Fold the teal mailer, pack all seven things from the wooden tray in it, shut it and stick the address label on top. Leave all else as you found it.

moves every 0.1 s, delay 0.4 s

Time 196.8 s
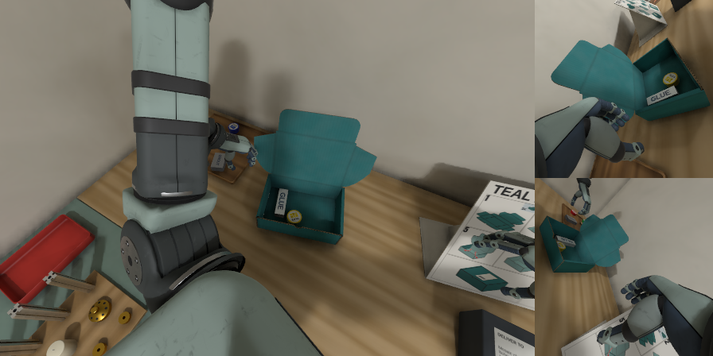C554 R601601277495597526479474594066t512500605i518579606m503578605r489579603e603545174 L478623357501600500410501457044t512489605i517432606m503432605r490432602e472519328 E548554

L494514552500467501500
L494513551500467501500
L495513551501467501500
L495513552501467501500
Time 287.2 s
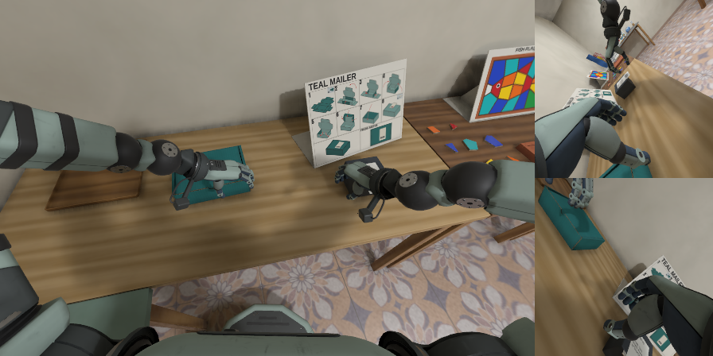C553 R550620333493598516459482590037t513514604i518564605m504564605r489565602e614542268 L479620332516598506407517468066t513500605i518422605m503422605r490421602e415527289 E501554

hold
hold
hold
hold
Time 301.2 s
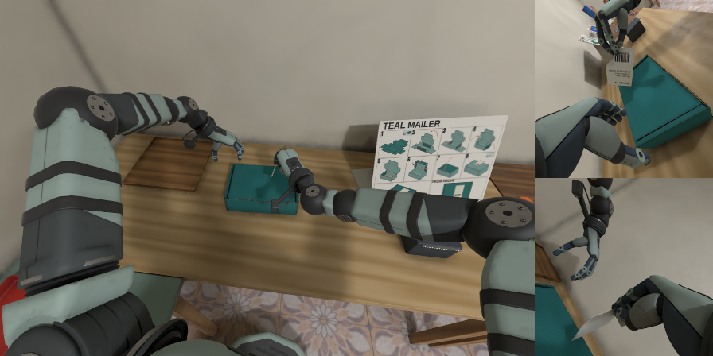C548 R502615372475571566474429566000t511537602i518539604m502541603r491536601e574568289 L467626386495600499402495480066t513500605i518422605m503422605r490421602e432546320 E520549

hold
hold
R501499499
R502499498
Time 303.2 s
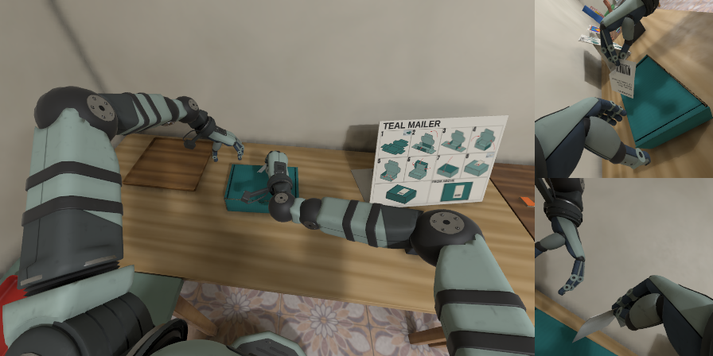C548 R501618372478564574527431567000t511536602i517539604m502541603r491536601e568582290 L467626386495600499402495480066t513500605i518422605m503422605r490421602e432546320 E520549

R503502496500513512500
R503502496500513512500
R503502497499514512500
R503502497499514512500
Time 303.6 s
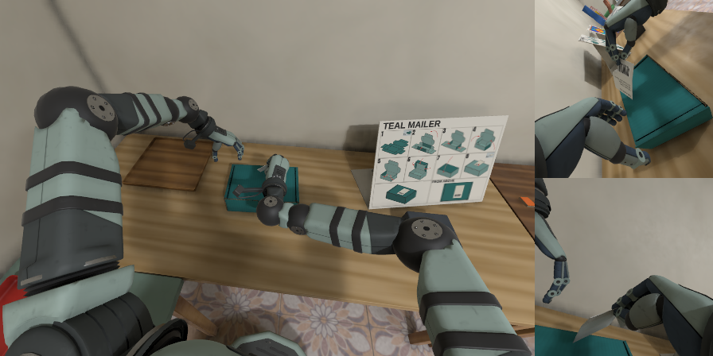C548 R502619371482561577549438561000t511536602i517539604m502541603r491536601e563588290 L467626386495600499402495480066t513500605i518422605m503422605r490421602e432546320 E520549

R503502497500513512500
R503502497500512511500
R502501497500508507500
Rt511520490i498480488m502493496
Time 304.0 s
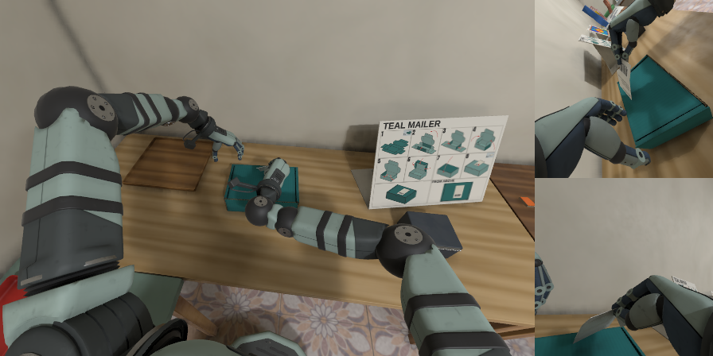C548 R503621370488559580574452547000t511536602i517539604m502541603r491536601e557593290 L467626386495600499402495480066t513500605i518422605m503422605r490421602e432546320 E520549

hold
hold
hold
hold
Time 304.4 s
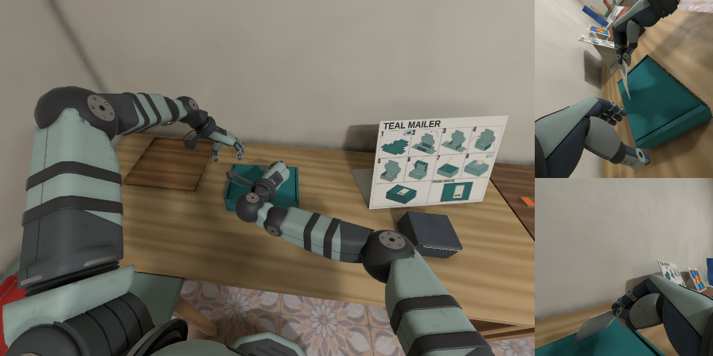C548 R504621370492558581584460537000t511536602i517539604m502541603r491536601e554596289 L467626386495600499402495480066t513500605i518422605m503422605r490421602e432546320 E520549

hold
hold
R500503503
R499507507
R499511501501500500500
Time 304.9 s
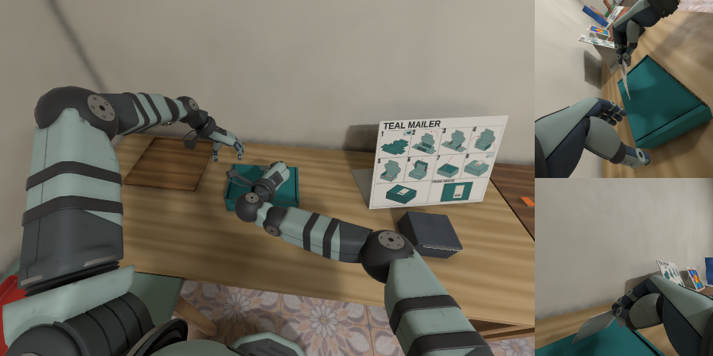C548 R504621370492558581583460538000t511536602i517539604m502541603r491536601e554596289 L467626386495600499402495480066t513500605i518422605m503422605r490421602e432546320 E520549

R499512492503500500500 L503499498
R500513486504500500500 L515502496
R500513486505500500500 L528505493
R501513488505500500500 L539509490
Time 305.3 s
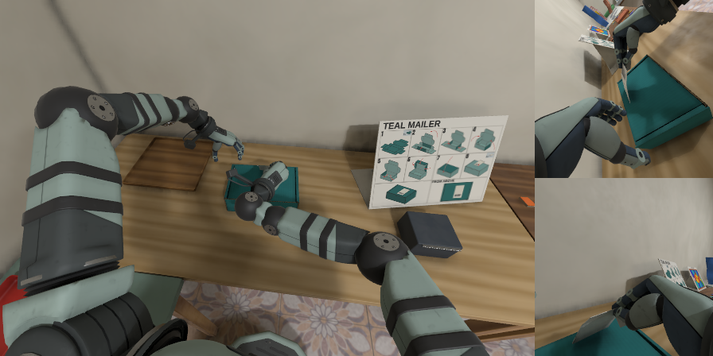C548 R504625371492557582583459537000t511536602i517539604m502541603r491536601e552597289 L467626386495600499402495480066t513500605i518422605m503422605r490421602e432546320 E520549

R500513489504500500500 L546512489
R500515490505500500500 L544517490
R500515491506500500500 L536518491
R500510494 L520512494
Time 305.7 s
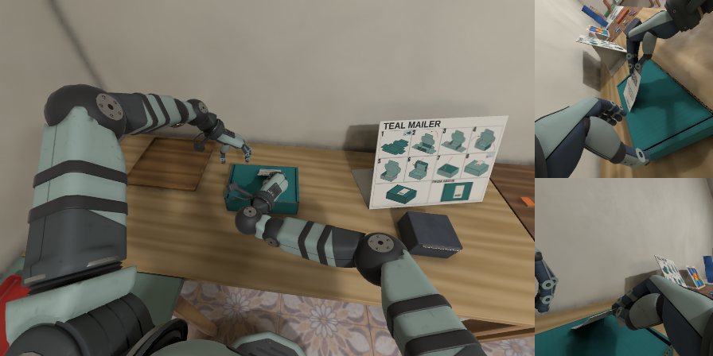C548 R503631366492551585583457534000t511536602i517539604m502541603r491536601e551597289 L480629383495600499402495480066t513500605i518422605m503422605r490421602e437545321 E520549

hold
Rt511521489i498479487 L500499498
hold
hold
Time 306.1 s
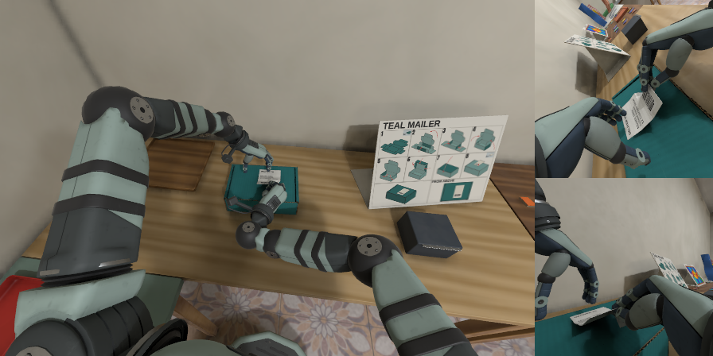C548 R503636364491546588583455532000t511536602i517539604m502541603r491536601e548598288 L492635381495600499402495480066t513500605i518422605m503422605r490421602e446548323 E520549

L501499499
hold
L502499499
hold
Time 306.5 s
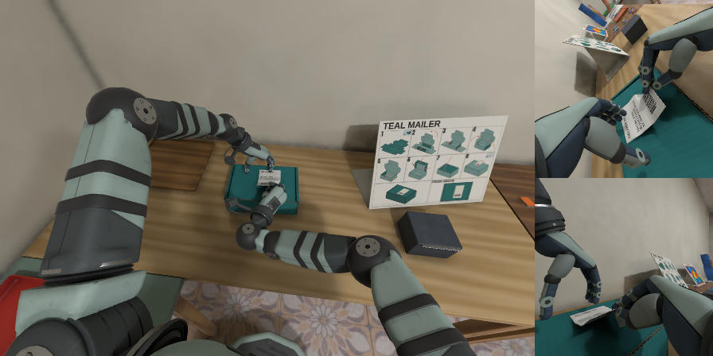C548 R503636364492546588583455532000t511536602i517539604m502541603r491536601e548599288 L493635381495600499402495480066t513500605i518422605m503422605r490421602e446548324 E520549

L501499498
hold
hold
L500508497
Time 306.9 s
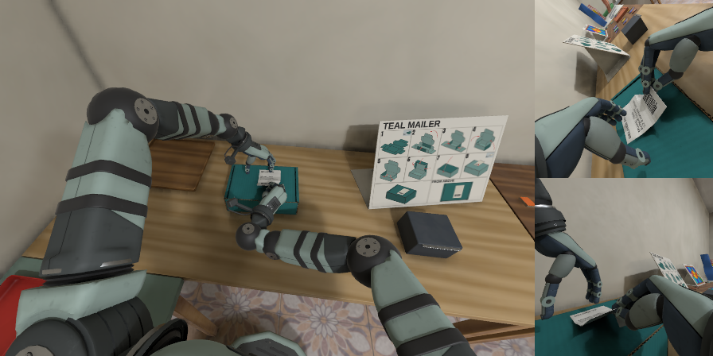C548 R503636364492546588583455532000t511536602i517539604m502541603r491536601e548599288 L493635381495600499402495480066t513500605i518422605m503422605r490421602e446548324 E520549

L501516495
L501517496
L501512498
hold
Lm500498501
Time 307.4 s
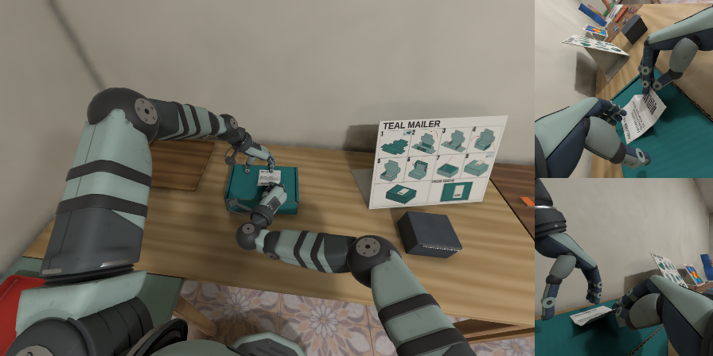C548 R503636364492546588583455532000t511536602i517539604m502541603r491536601e548599289 L493639380495600499402495480066t513500605i518422605m503422605r490421602e446550324 E520549

hold
hold
Rt506511495i499489494m502497498 Lm499497501
R501499499t500499500i500499500m500499500
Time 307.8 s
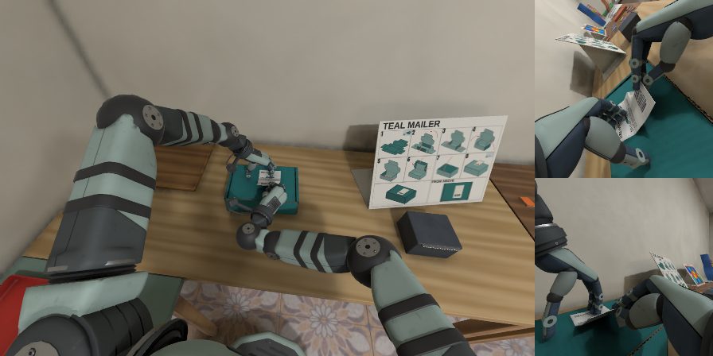C548 R503636364492546588583455532000t511536602i517539604m502541603r491536601e548599289 L493642380496600500402496480065t513500605i518422605m504423605r490421602e447551325 E520549

Ri500501500m499500500r500501500 Lm499496501
R501498499m499500500
Rt501499500i500501499m500501499r500502500
R501498499t501499500m500501499r500502500 L500503499m499495501
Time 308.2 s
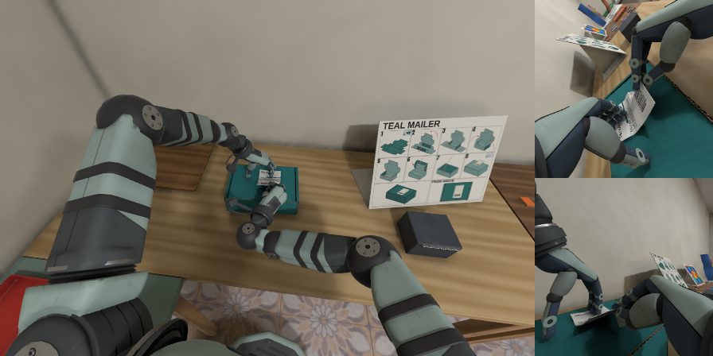C548 R503636364492546588583455532000t511536602i517540605m502542604r491536601e548599289 L493642380496600500402496481065t513500605i518422605m504423605r490421602e447551325 E520549

R501498499t501495500i500506500m499505499r500506500
R501498498t502488501i500516501m499510500r499514502
R500498498t503482501i500518500m500511501r499517502 Lm499494501
Rt504482502i500511501m502510502
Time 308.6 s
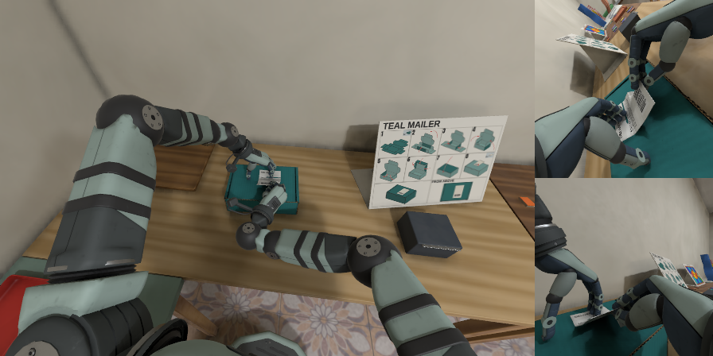C548 R503636364492546588583455532000t510534602i518541604m501543603r491538600e549598289 L493642380496600500402496481065t513500605i518422605m503423605r490421602e446551325 E520549

Rt503486501r500506500 Lm500494501
Rt503491501m502503501r500505500
Lm500494501
Rt502497500
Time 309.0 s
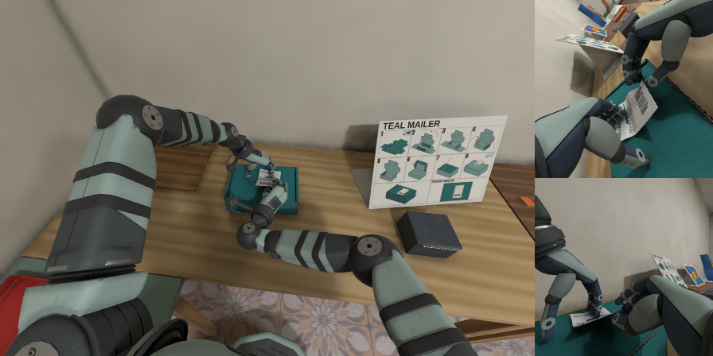C548 R503636364492546588583455532021t512521603i518557604m501554604r490552602e549598289 L493642380496600500402496481065t513500605i518422605m503422605r490421602e446551325 E520549

R501499499t502499500
R505500498t501501500
R509500497t501502500 Lm499494501
R511500496t500503500 L500504498
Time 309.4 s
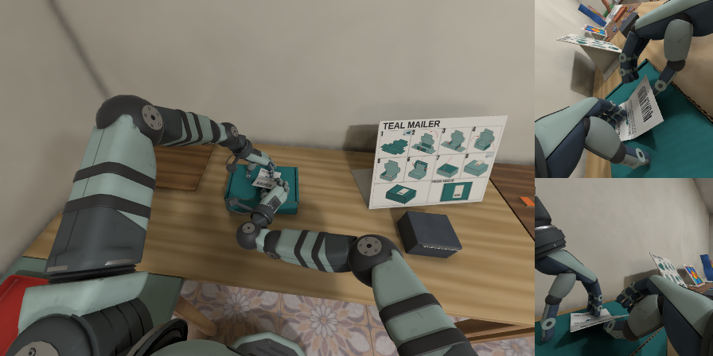C548 R503635364492546588583455532033t514512604i518558605m503558605r490558602e549598289 L493642380496600500402496480066t513500605i518422605m504422605r490421602e446551325 E520549

R511501495t499504500 Lm499495500
R510501494t498505500 Lm499496500
R507501492t498505500 Lm499497500
R504501489t499504500 Lm499498501
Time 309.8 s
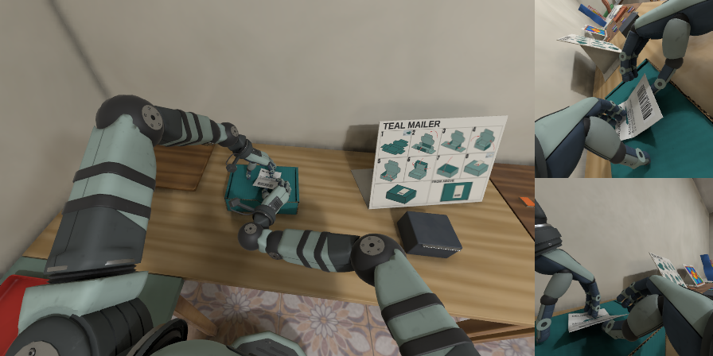C548 R506636363492546588583455532033t515512605i518558605m503558605r490558602e551597289 L494641380496600500402496481067t513500605i518422605m504420606r490421602e447551325 E520549

R503500487t499503500
R503499486t500502500 Lm499499501
R503499487t500502500
R502499492t500501500 Lm499499501
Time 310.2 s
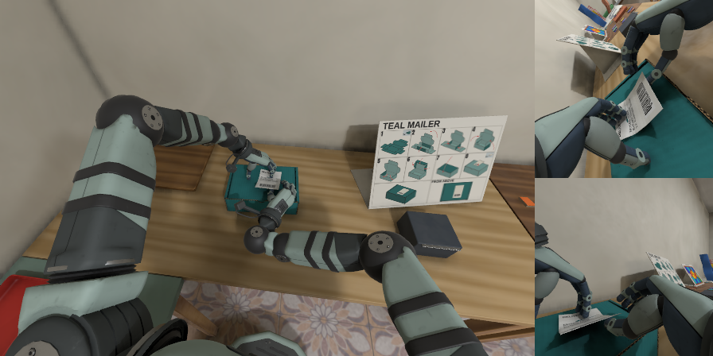C548 R509636361492546588583455532028t513518605i518558605m503558605r490558602e554595290 L493642380496600500402496481067t513500605i518422605m503419605r490421602e446552325 E520549

R501499497 Lm500500501
hold
Lm500500501
Lm499501501
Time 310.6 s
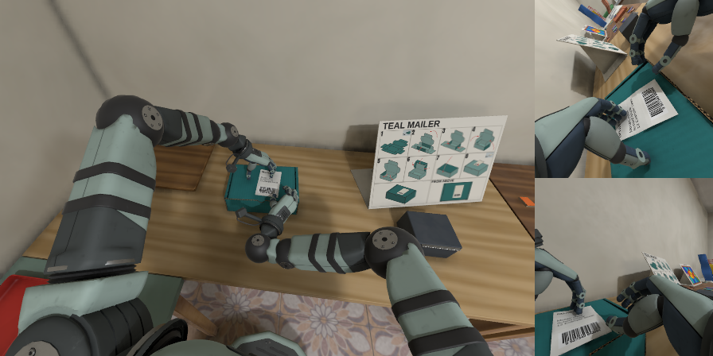C548 R510636355492546588583455532025t513520605i518558605m503558605r490558602e555593291 L494642380496600500402496481067t513500605i518422605m503419605r490421602e446552325 E520549

hold
R500500500
hold
Lm500502501
R500500499
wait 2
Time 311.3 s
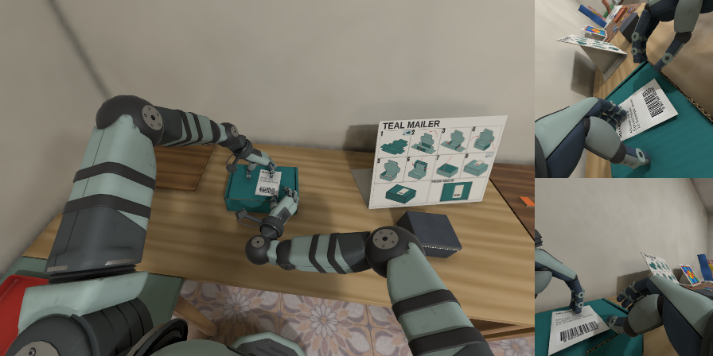C548 R510636355492546588583455532025t513520605i518558605m503558605r490558602e555593291 L494642380496600500402497481066t513500605i518422605m503420605r490421602e446552325 E520549

R512500503 Lm500502500
R529501508 Lm500503500
R533505509
R521511507
R509512504
R502509501 L497503498m499503501
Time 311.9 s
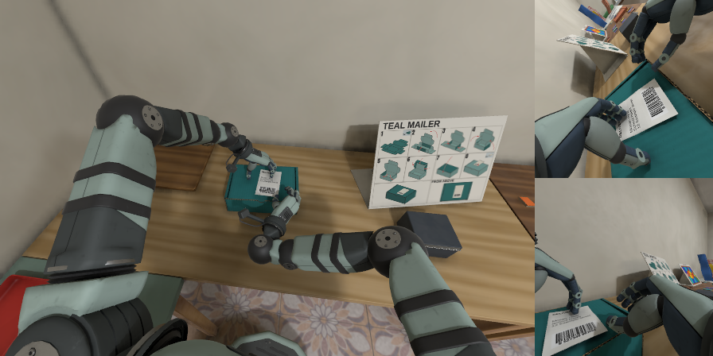C548 R517637358492546588583455532025t513520605i518558605m503558605r490558602e560592290 L494642380496600500402497481066t513500605i518422605m504420605r490421602e446552325 E520549

R500507499
R500507499
R500507499 Lm500504501
Rt496497501
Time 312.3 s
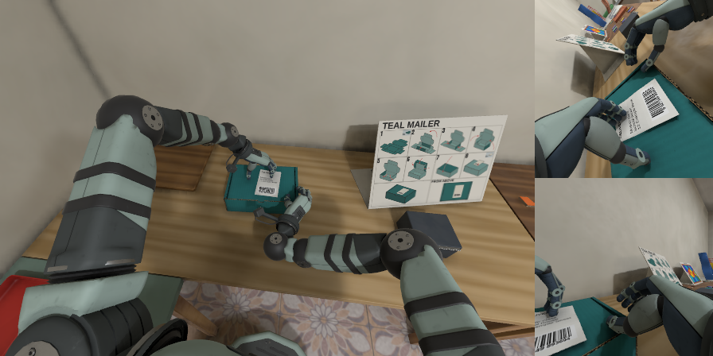C548 R521641359492546588583455532024t514521604i518558605m503558605r490558602e562594289 L494642380496600500402496481066t513500605i518422605m503420605r490421602e446552325 E520549

R501503500t494495501 Lm500504501
Rt493494501
Rt492493501 Lm501505501
Rt491492501 L500503502
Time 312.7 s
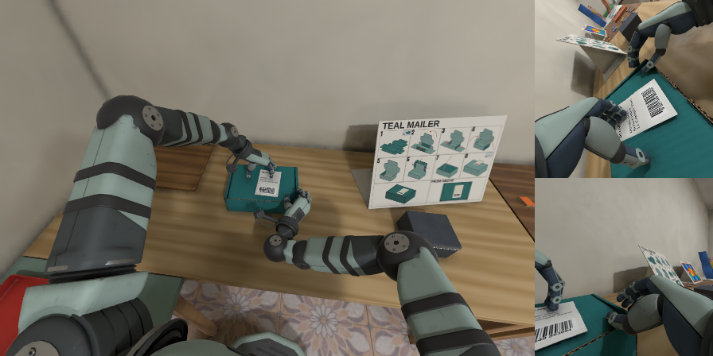C548 R520643359491546588584455532020t517525604i518558605m503558605r490558602e561596290 L494642381496600500402496481066t513500605i518422605m503420605r490421602e446552326 E520549

Rt490491500 L502503508
Rt490490500 L502503506499501502500
Rt489490500 L501503498
Rt489489500 L499504491m498500501
Rt488489501 L498504486m499499501
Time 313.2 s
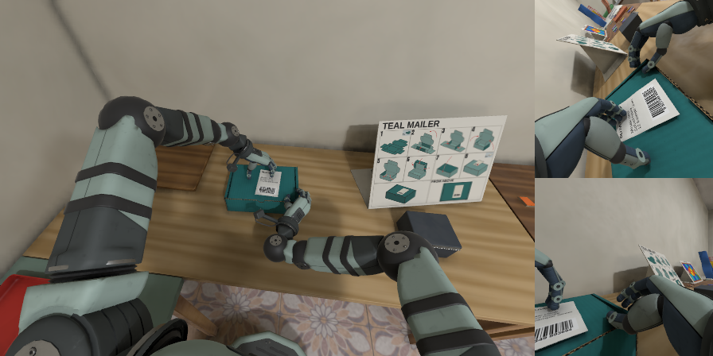C548 R521643360491546588584455532021t516525604i518558605m503558605r490558602e561596290 L494642382496600500402496481064t513500605i518422605m505424605r490421602e447553326 E520549

Rt487489501 L497504483499500501500m500498501e494494497
Rt487488500 L497504483
Rt486488500 L498503487m501498500
Rt486487500 Lm502498500
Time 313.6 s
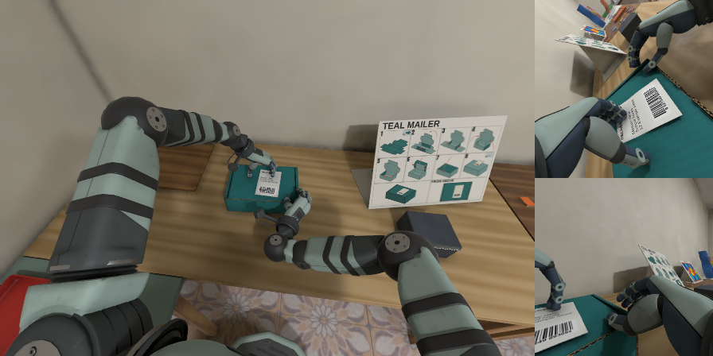C548 R521642360491546588584455532022t516523604i518558605m503558605r490558602e562595290 L494642380496600500402496481064t513499605i518422605m502425606r490421602e447551326 E520549

Rt486487500 Lm502498500
Rt485486500 L500503497m502498500
Lm502498500
Rt485485500 L500503498
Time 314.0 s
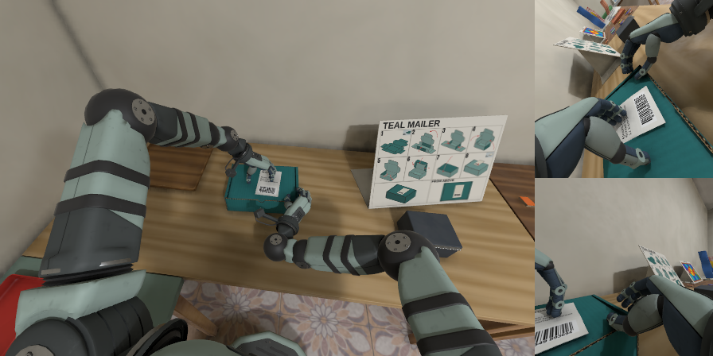C548 R521642360491546589584455531022t515524604i518558605m503558605r490558602e562595290 L494641376496600500402496481065t513499605i518422605m502422605r490421602e445548324 E520549

Rt484485500 L500503497
R501505499t484484499 L499503490m501499501
L498503483i500499500
R501504499t483484499 L496503479
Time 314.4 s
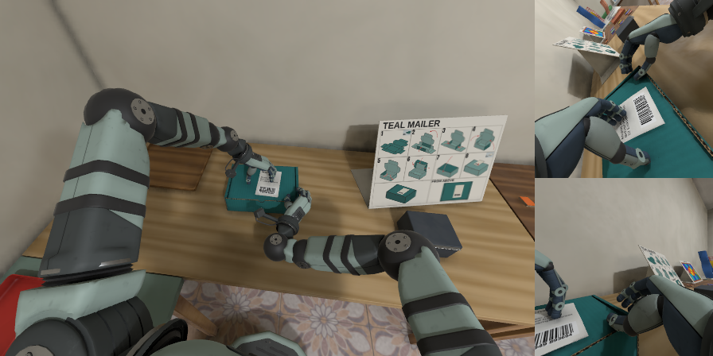C548 R521642360491545589584455531022t514523604i518558605m503558605r490558602e562595290 L494641375496600500402496481066t513499605i518422605m504421605r490421602e445548324 E520549

Rt483484499 L496504478i501500500m501501501
L496503479i500501500m501502501
L498503480
R500504498t484484499 L508503485m501503501
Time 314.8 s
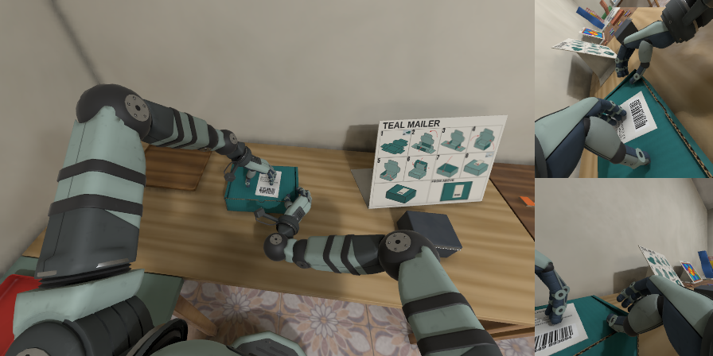C548 R521641360491545589584455531024t513522604i518558605m503558605r490558602e562595290 L493642369496600500402496481067t513499605i518421605m504419605r490421602e443545323 E520549

L517503493
R501505498t484484498 L516503506m501501500
L510502518499500501500
L505502525
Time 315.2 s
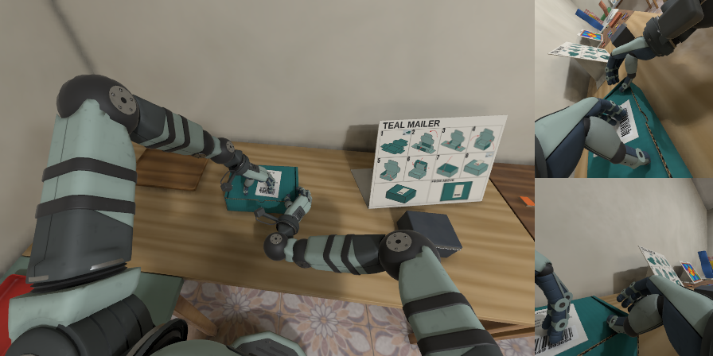C548 R521641360492545589584455531024t512521604i518558605m503558605r490558602e562595290 L495642362496600500402496481065t513499605i518422605m504424605r490421602e443542321 E520549

L503502527m499495501
L503502528m499495501
Rt485485499 L502502527m498495501
L497502523m498495501
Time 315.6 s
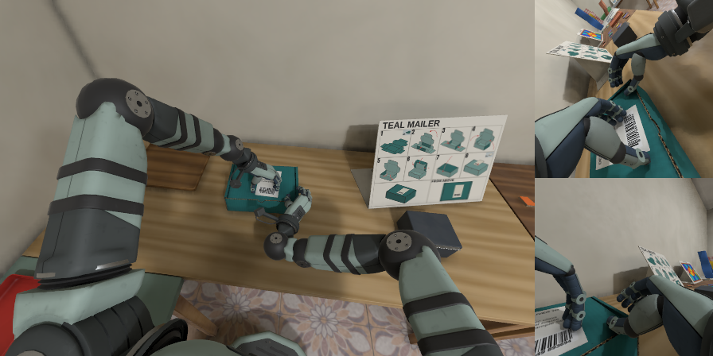C548 R521641360491545589584455531025t512520604i518558605m503558605r490558602e562595290 L498642369496600499402496481064t513499605i518422605m505425605r490421602e447545323 E520549

L490503518m498495501
L482503511m497497501
L476503504
L476503497m497502501
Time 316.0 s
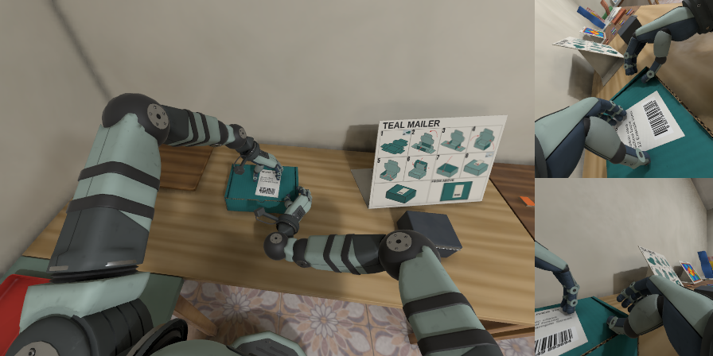C548 R521641360491545589584455531025t512520604i518558605m503558605r490558602e562595290 L499641380496600499402496482066t513499605i518422605m505421605r490421602e449552326 E520549

Rt485486498 L481504488m499503501
L488504480
L493504474
Rt486486499 L495504470m501506501
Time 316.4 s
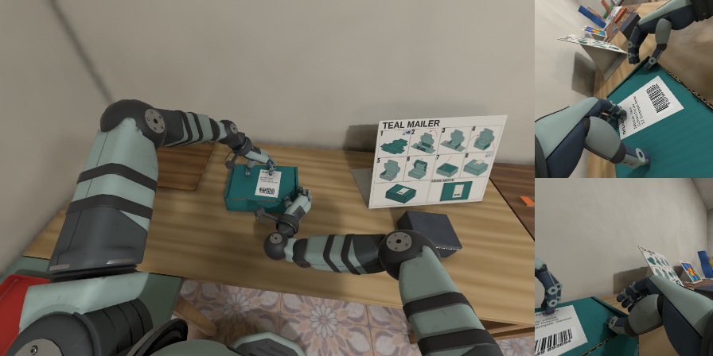C548 R521641360491545589584455531025t512521604i518558605m503558605r490558602e562595290 L490641382497600500402497482070t513499605i518422605m501413605r490421602e445553326 E520549

L495504469m502507501e492487493
L495504470m502508501e492489494
Rt486486499 L496503472m502509501
Rt487487499 L497503482m502509500
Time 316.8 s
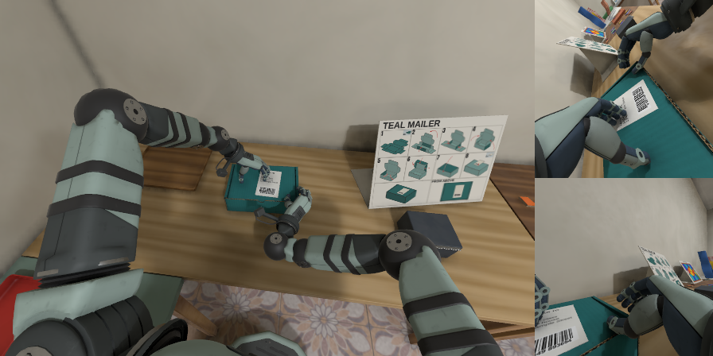C548 R521641360491545589584455531025t512521604i518558605m503558605r490558602e562595290 L487641373497600500402497481069t513499605i518422605m500414605r490421602e441546323 E520549

Lm502508500
Lm503506500
Rt488487500
R501502497499499498500t488483499i500503500m500503500r500503500 L498499498
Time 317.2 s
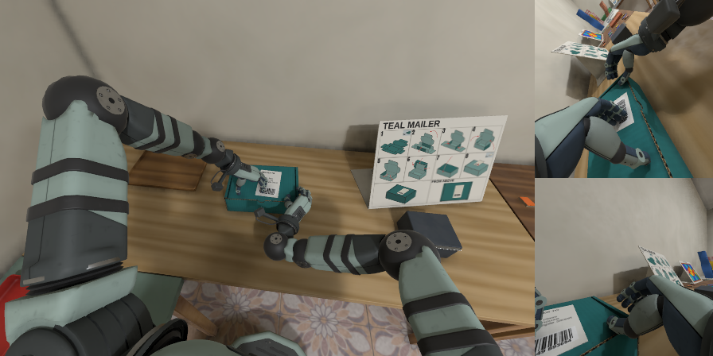C548 R521641360491545589584455531025t513521604i518558605m503558605r490558602e562595290 L486642363496600500402497481066t513499605i518422605m502421605r490421602e438542320 E520549

R504487494498497496500t488479499i500506500m500507500r500507500 L493484498m501502500
R509472489497494494500t488475498i500509500m500510501r500510500 L487467498
R516467483494487488500t493476496i500511500m500511500r500511500 L475463495m499496500
R522471479491479482500t506498501 L463471493m499495500
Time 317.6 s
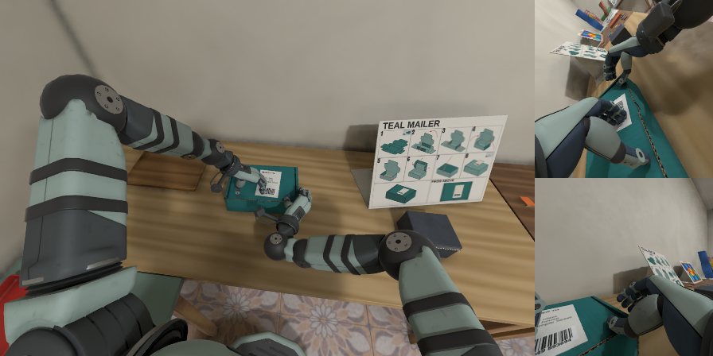C548 R521641360491545589584455531026t513520604i518559606m503559605r490559602e562594290 L485642362496600499402496481064t513499605i518422605m504425605r490421602e437541320 E520549

R524474477490476480500t510509502 L457476493
R524476478490476479500t509512502 L456477494
R523477479490476479500t505508501e550461467 L457477495
R521479479490477481500t502503500e553473459 L460479495
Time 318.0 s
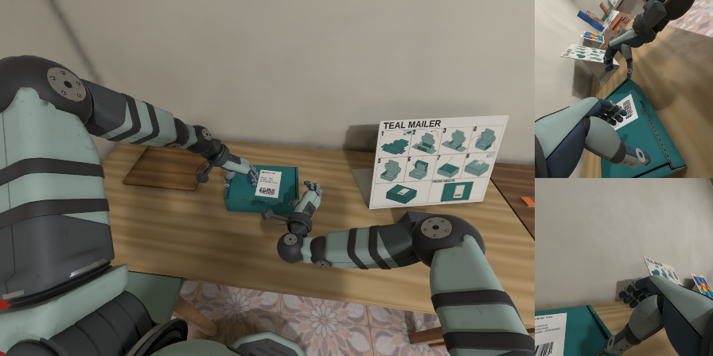C548 R528628352482558580562444555063t505496603i518571606m503571605r490572602e576576289 L472627361495600499402495481065t513499605i518422605m504423605r490421602e429532311 E520549

R514486486494486489500 L476487496
R506495494498495497500 L493495498
hold
hold
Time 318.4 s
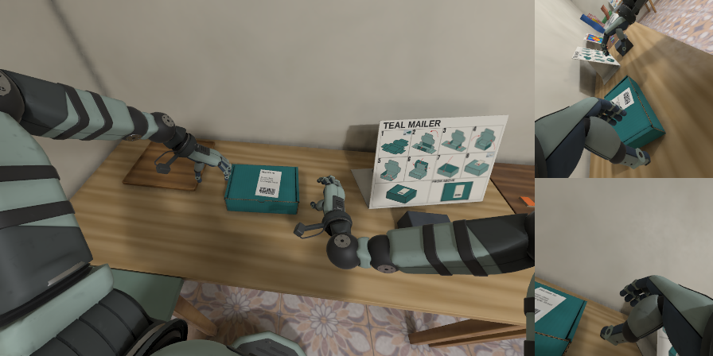C548 R537619343477574563521440577053t512506605i518572606m503572605r490572602e597557275 L454618359495600499402495481066t513499605i518422605m504422605r490421602e419527302 E520549

hold
hold
R501499497 L501498497
R501500497 L500499497
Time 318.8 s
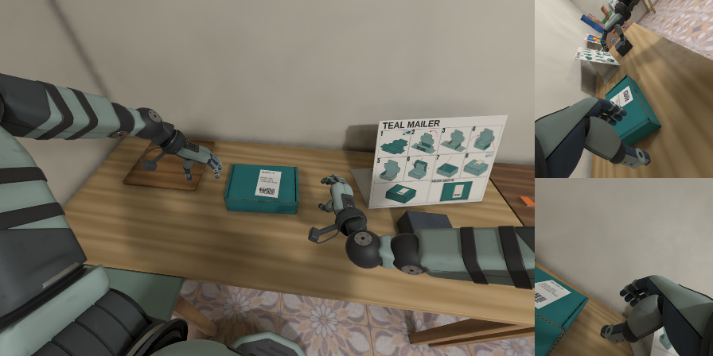C548 R538619342476575562519441579053t512506604i518572606m503572605r490572602e599556272 L453618359495600499402495481066t513499605i518422605m504422605r490421602e419527300 E520549

R501500498
hold
hold
hold
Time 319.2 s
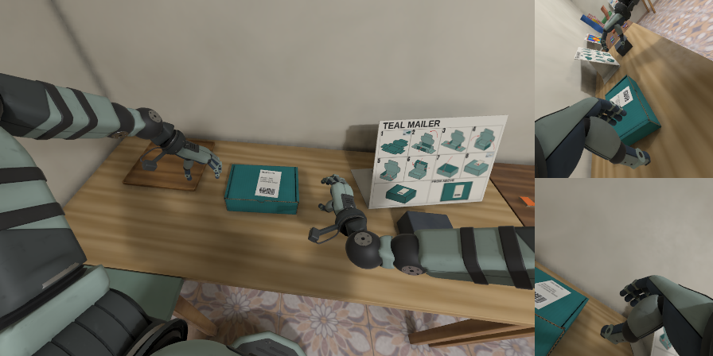C548 R538619342476575562519441578053t512506604i518572606m503572605r490572602e599556273 L453618359495600499402495481066t513499605i518422605m504422605r490421602e419527301 E520549

hold
hold
hold
hold
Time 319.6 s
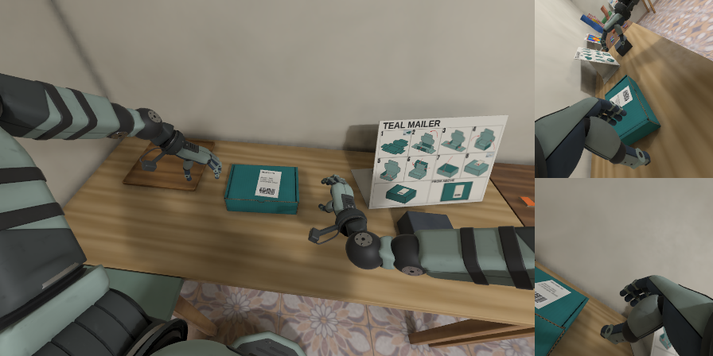C548 R538619342476575562519441578053t512506604i518572606m503572605r490572602e599555272 L453618359495600499402495481066t513499605i518422605m504422605r490421602e419527300 E520549

hold
hold
hold
hold
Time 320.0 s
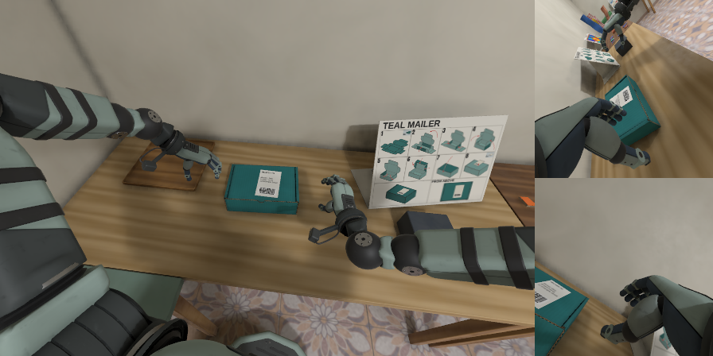C548 R538619342476575562519441578053t512506604i518572606m503572605r490572602e599555272 L453618359495600499402495481066t513499605i518422605m504422605r490421602e419527300 E520549

done
